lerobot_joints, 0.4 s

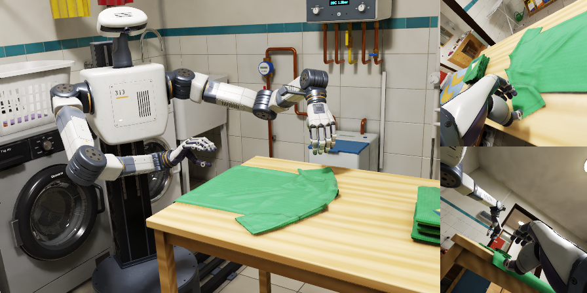R joints 65 6 -120 116 -58 -91 105, 388 166 834, 77 56 -31, 25 18 95, 46, tips 15 16 125, 21 77 125, 4 77 126, -13 78 122, -28 80 110. L joints 63 48 -33 70 73 -81 -21, 665 397 882, 0 0 -100, -88 48 0, 34, tips 15 -23 124, 21 -71 125, 4 -71 125, -13 -71 121, -28 -74 109. Torso joints 541. Base. Camera 1757 -486 1314, -86 43 -28, 47 88 -7
{"right_j1.pos": 64.5, "right_j2.pos": 5.8, "right_j3.pos": -119.9, "right_j4.pos": 116.2, "right_j5.pos": -57.6, "right_j6.pos": -91.0, "right_j7.pos": 104.6, "right_grip.pos": 48, "right_thumb_x.pos": 14.9, "right_thumb_y.pos": 16.5, "right_thumb_z.pos": 124.5, "right_index_x.pos": 21.5, "right_index_y.pos": 77.4, "right_index_z.pos": 125.4, "right_middle_x.pos": 4.3, "right_middle_y.pos": 77.2, "right_middle_z.pos": 125.8, "right_ring_x.pos": -12.6, "right_ring_y.pos": 78.0, "right_ring_z.pos": 121.6, "right_little_x.pos": -27.8, "right_little_y.pos": 80.0, "right_little_z.pos": 109.5, "left_j1.pos": 63.0, "left_j2.pos": 48.4, "left_j3.pos": -33.1, "left_j4.pos": 70.0, "left_j5.pos": 72.6, "left_j6.pos": -80.6, "left_j7.pos": -21.2, "left_grip.pos": 35, "left_thumb_x.pos": 15.2, "left_thumb_y.pos": -22.6, "left_thumb_z.pos": 124.5, "left_index_x.pos": 20.7, "left_index_y.pos": -71.5, "left_index_z.pos": 125.1, "left_middle_x.pos": 4.4, "left_middle_y.pos": -71.5, "left_middle_z.pos": 125.0, "left_ring_x.pos": -12.8, "left_ring_y.pos": -71.4, "left_ring_z.pos": 121.4, "left_little_x.pos": -27.6, "left_little_y.pos": -73.7, "left_little_z.pos": 109.4, "t1.pos": 541.5, "forward.pos": 0.0, "left.pos": 0.0, "turn_left.pos": 0.0}

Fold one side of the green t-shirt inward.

{"right_j1.pos": 61.9, "right_j2.pos": 6.1, "right_j3.pos": -118.6, "right_j4.pos": 113.5, "right_j5.pos": -60.0, "right_j6.pos": -88.7, "right_j7.pos": 105.4, "right_grip.pos": 52, "right_thumb_x.pos": 15.0, "right_thumb_y.pos": 14.0, "right_thumb_z.pos": 124.5, "right_index_x.pos": 21.4, "right_index_y.pos": 79.2, "right_index_z.pos": 125.3, "right_middle_x.pos": 4.3, "right_middle_y.pos": 79.1, "right_middle_z.pos": 125.7, "right_ring_x.pos": -12.5, "right_ring_y.pos": 80.0, "right_ring_z.pos": 121.6, "right_little_x.pos": -27.7, "right_little_y.pos": 81.6, "right_little_z.pos": 109.4, "left_j1.pos": 62.8, "left_j2.pos": 48.1, "left_j3.pos": -33.2, "left_j4.pos": 69.0, "left_j5.pos": 72.5, "left_j6.pos": -80.1, "left_j7.pos": -21.9, "left_grip.pos": 35, "left_thumb_x.pos": 15.3, "left_thumb_y.pos": -21.9, "left_thumb_z.pos": 123.8, "left_index_x.pos": 20.7, "left_index_y.pos": -71.5, "left_index_z.pos": 125.1, "left_middle_x.pos": 4.1, "left_middle_y.pos": -70.8, "left_middle_z.pos": 124.8, "left_ring_x.pos": -12.8, "left_ring_y.pos": -71.5, "left_ring_z.pos": 121.4, "left_little_x.pos": -27.6, "left_little_y.pos": -73.7, "left_little_z.pos": 109.4, "t1.pos": 540.9, "forward.pos": 0.0, "left.pos": 0.0, "turn_left.pos": 0.0}
